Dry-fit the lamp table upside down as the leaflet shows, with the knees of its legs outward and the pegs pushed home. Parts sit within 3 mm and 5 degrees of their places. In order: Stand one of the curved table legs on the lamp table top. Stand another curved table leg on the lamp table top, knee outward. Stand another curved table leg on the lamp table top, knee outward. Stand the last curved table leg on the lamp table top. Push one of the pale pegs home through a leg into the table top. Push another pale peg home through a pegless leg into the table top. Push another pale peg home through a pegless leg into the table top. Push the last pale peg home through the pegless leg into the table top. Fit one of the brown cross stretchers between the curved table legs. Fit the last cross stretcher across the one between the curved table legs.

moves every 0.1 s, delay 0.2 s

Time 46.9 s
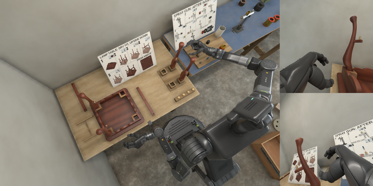C571 R589746417408527473463455581052t515514624i524580626m506580625r490540566l479539560e703726370 L476777257411544510535555576054t515488625i524419626m506418626r490460566l479461560e567787205

R483505506491484494500e461478517
R485506506491485493500e458479515
R485505505492485493500
R486506503493484492500
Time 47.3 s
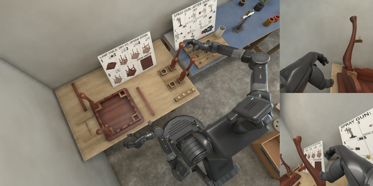C571 R582749419419528448441469575052t515514624i524580626m506580625r490540566l479539560e687717377 L476777257411544510535555576054t515488625i524419626m506418626r490460566l479461560e567787205

R487506502493485492500
R487505501493485492500
R488505497493485492500
R488505491495488493500
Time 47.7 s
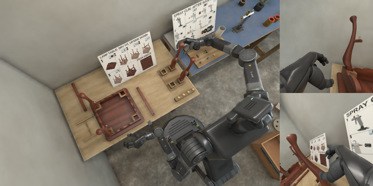C571 R577752420437529428423484561052t515514624i524580626m506580625r490540566l479539560e666718380 L476777257411544510535555576054t515488625i524419626m506418626r490460566l479461560e567787205

R489505488497491495500
R494503491498495497500
R498500496
R501498499
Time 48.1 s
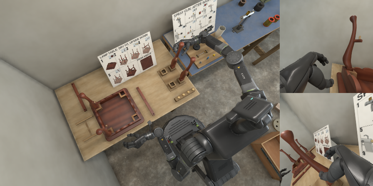C571 R573754416450529418414494550052t515514624i524580626m506580625r490540566l479539560e653721379 L476778257411544510535555576054t515488625i524419626m506418626r490460566l479461560e567787205

hold
R500499499
R497501493
R494503487500500501500
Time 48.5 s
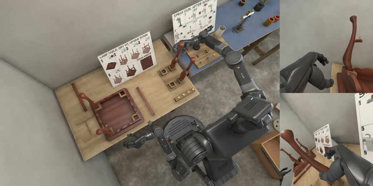C571 R573754415450529418414495550052t515514624i524580626m506580625r490540566l479539560e653721379 L476777257411544510535555576054t515488625i524419626m506418626r490460566l479461560e567787205

R493504484
R492504484
R492503486
R494502489t500502500i500497500m500498500
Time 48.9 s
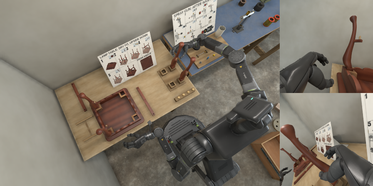C571 R570756409450529418414494550052t515514624i524580626m506580625r490540566l479539560e658719380 L476777257411544510535555576054t515488625i524419626m506418626r490460566l479461560e567787205

R497501493t500508500i500492500m500492500
R499500497t500512500i500488500m500488500
Rt500511500i500487500m500488500
Rt500510500i500487500m500488500
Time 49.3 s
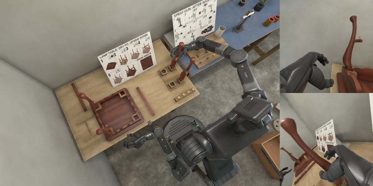C571 R568757406450529418414494550037t515520624i524573626m506573625r490540566l479539560e659718380 L476777257411544510535555576054t515488625i524419626m506418626r490460566l479461560e567787205

Rt500510500i500488500m500488500
Rt500505499i499498499m500498499r500500499l500500499
Rt501515495i498497497m500497496r500500497l500500497
Rt502522492i498494496m500494495l501500497
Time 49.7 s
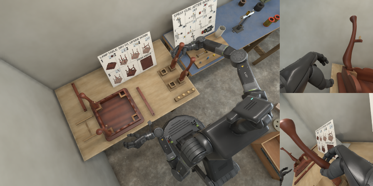C571 R568757406450529418414494550026t515523626i524563627m506565627r490540566l479539560e659718380 L476777257411544510535555576054t515488625i524419626m506418626r490460566l479461560e567787205

R500494499t502520494r500500497
R500488499t501519495i499489497m500489497r500500497l501501497
R500480500
R501476500r500500497l500500498
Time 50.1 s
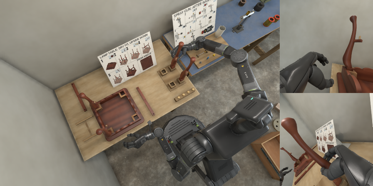C571 R568755406450529418414494550025t515526624i524566625m507567625r490540562l479539556e660716380 L476777257411544510535555576054t515488625i524419626m506418626r490460566l479461560e567787205

R501471500t502520494r500500497l500500498
R501470499
R501479499r500501498l500501498
hold
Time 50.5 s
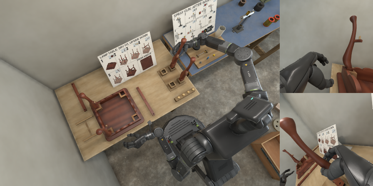C571 R568744406450529418414494550025t515525624i524564625m507566625r490540559l479540553e662709380 L476777257411544510535555576054t515488625i524419626m506418626r490460566l479461560e567787205

hold
R500499500m499490496r500501499l500501499
R499497499 L501499500
R496488496500505500500 L510498503500498501500
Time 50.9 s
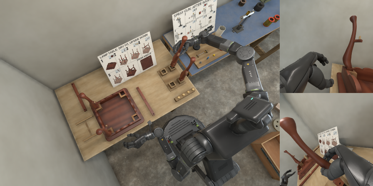C571 R568742406450529418414494550025t515525624i524564625m507566625r490541558l478541552e663708380 L476777257411544510535555576054t515488625i524419626m506418626r490460566l479461560e567787205

R491476492500510500500i499491498r499501499 L521497508499496501500e502505509
R489466488500514501500 L531496512499494500500e499506511
R486461484500516501500 L536497515499493500500e506508518
R485457480500517501500e522465491 L538497516499492501500e515509524
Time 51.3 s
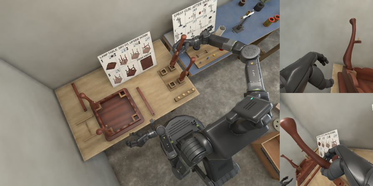C571 R564734404440528425421494561025t515526624i524565625m506566625r490542557l478542551e670701379 L484777260410543504531556577054t515488625i524419626m506418626r490460566l479461560e568788208

R485457475500516500500 L538497516498492501500
R487461470500514499500 L534497514498494500500
R489462465500513500500 L529497512499495500500
R492464463500511500500 L517498507
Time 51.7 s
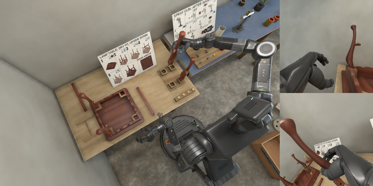C571 R557716394424528441437494578025t515526624i524565626m506566625r490542556l478542551e679688375 L500775266410543494522558579054t515488625i524419626m506418626r490460566l479461560e576792218

R493466461500509500500 L505499502500499500500
R494467459500509500500e507496497 L500500500
R496469458500509499500e503497498
R498468457500509499500e497492497
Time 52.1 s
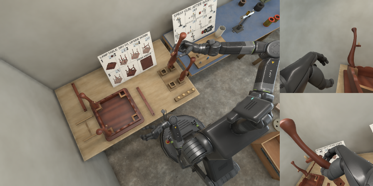C571 R554702378416528453450494586025t515526624i524565626m506566625r490542556l478542551e683684373 L504775268410543491519558579054t515488625i524419626m506418626r490460566l479461560e578792221

R499468458500510500500e493483494
R500468459500511500500t503520494r500501499e489475491
R501470460500511500500e486471488
R501473464501510500500e485470486
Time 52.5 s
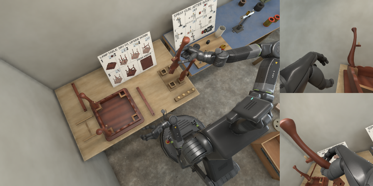C571 R553688361410528467464494593025t515526624i524565626m506566625r490542556l478542551e681678370 L504775268410543491520558579054t515488625i524419626m506418626r490460566l479461560e578793222

R501478471501509500500e486473486
R501486483500505500500
hold
hold
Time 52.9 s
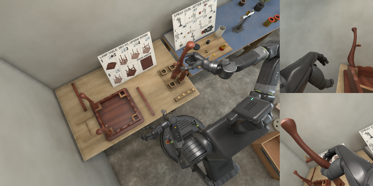C571 R554679349407529478476494597025t516526624i524565626m506566625r490543556l478542551e676667365 L504775268410543491520558579054t515488625i524419626m506418626r490460566l479461560e578792222

hold
hold
hold
R499498500
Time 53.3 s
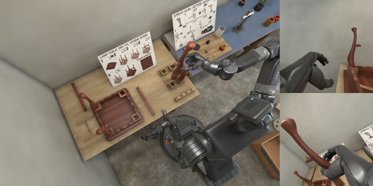C571 R554679349407529478475494597025t516526624i524565626m506566625r490543556l478542551e676667365 L504775268410543491520558579054t515488625i524419626m506418626r490460566l479461560e578792221

R499498500
hold
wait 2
B499504500
B497512500
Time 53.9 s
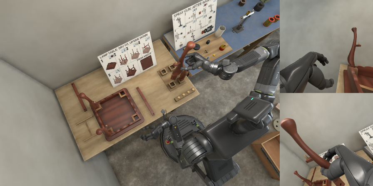C571 R554679349407529478475494597025t516526624i524565626m506566625r490543556l478542551e676667365 L504775268410543491520558579054t515488625i524419626m506418626r490460566l479461560e578792221

B494522500
L497501497 B491531499
B488539499
B487546499
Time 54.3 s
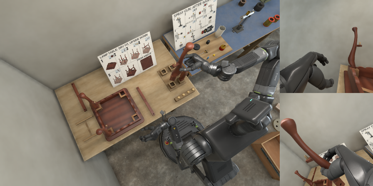C571 R550679345407528478475494597025t516526624i524565626m506566625r490543556l478542551e669667359 L500775263410543491519558579054t515488625i524419626m506418626r490460566l479461560e572792215

R500498499500501500500 B485553499
R500499500 B484558499
B483561499
B482564498
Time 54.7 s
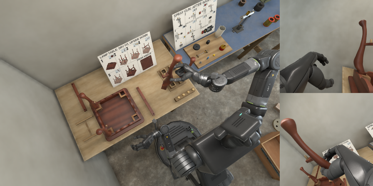C571 R534679329406528479476494597025t516526624i524565626m506566625r490543556l478542551e653667341 L485775247410543491520558579054t515488625i524419626m506418626r490460566l479461560e556792198

B481565498
B481566499
B482565499
B483562499
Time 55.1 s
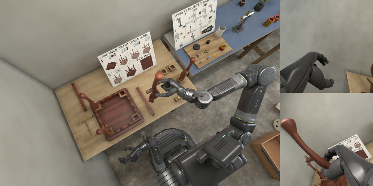C571 R514679308406529479477494597025t516526624i524565626m506566625r490543556l478542551e634667320 L464775227410543492520558579054t515488625i524419626m506418626r490460566l479461560e535792177

B484556499
B485551499
B487544499
B490537499
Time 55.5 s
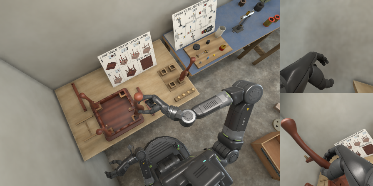C571 R495679288406529480477494597025t516526624i524565626m506566625r490543556l478542551e615667301 L445775207410543492521558579054t515488625i524419626m506418626r490460566l479461560e517792159

B492529499
B494520499
B497510500
hold
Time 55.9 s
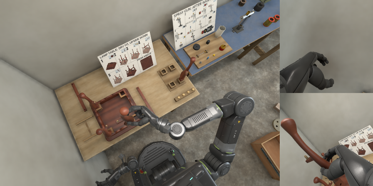C571 R484679277406529480477494597025t516526624i524565626m506566625r490543556l478542551e606667291 L434775197410543492521558579054t515488625i524419626m506418626r490460566l479461560e507792149

hold
hold
R498499499
hold
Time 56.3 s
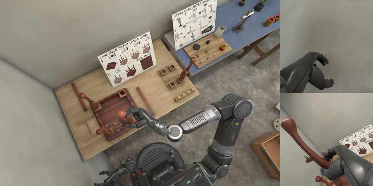C571 R484679277406528480478494597025t516526624i524565626m506566625r490543556l478542551e606667291 L433775196410543492521558579054t515488625i524419626m506418626r490460566l479461560e507792149

hold
hold
hold
R506508494500508500500
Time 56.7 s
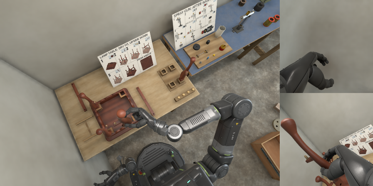C571 R483679276406529480477494597025t516526624i524565626m506566625r490543556l478542551e605667291 L433775196410543492521558579054t515488625i524419626m506418626r490460566l479461560e506792149

R511518487500516500500
R511524485500519500500
R508527489500519500500e463484489
R506532496500519501500e457488489
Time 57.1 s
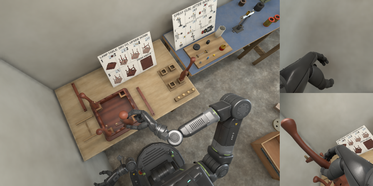C571 R487684274404529494492494600025t516526624i524565626m506566625r490543556l478542551e598663289 L433775196410543492521558579054t515488625i524419626m506418626r490460566l479461560e506792149

R504538501500519501500e450495490
R503543506500519500500
R503546510501519500500
R503547517501518500500
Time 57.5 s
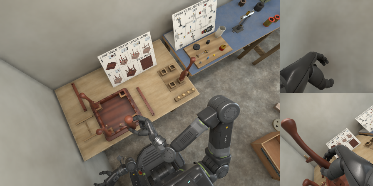C571 R489699273406528520520494598025t516526624i524565626m506566625r490543556l478542551e579661285 L433775196410543492521558579054t515488625i524419626m506418626r490460566l479461560e507792149

R504546523500516500500e462517496
R508542530500513500500e477511497
R510537533500509500500e490514505
R510534530499505500500
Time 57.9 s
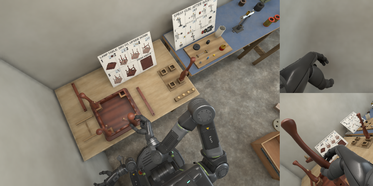C571 R491719282414528543543493590025t516526624i524565626m506566625r490543556l478542551e562668284 L433775196410543492521558579054t515488625i524419626m506418626r490460566l479461560e507792149

R509533524499503500500
R506528513
R502523504
R500513500
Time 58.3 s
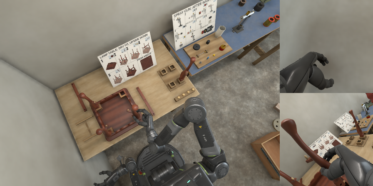C571 R495734294418528549550494587025t516526624i524565626m506566625r490543556l478542551e561676289 L433775196410543492521558579054t515488625i524419626m506418626r490460566l479461560e507792149

hold
hold
hold
hold
